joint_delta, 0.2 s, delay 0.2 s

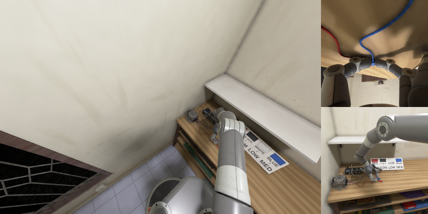R joints -30 84 -8 51 -41 90 42, 614 163 9, -24 -55 -80, 85 -51 10, 6, tips 0 -19 157, 30 123 159, 0 11 160, -30 115 165. Torso joints 891. Base. Camera -13 216 954, 38 49 -78, 79 -61 0

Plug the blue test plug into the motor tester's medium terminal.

R477452486571499458558494t500503499i500485510m500496498r500490506 B500500500
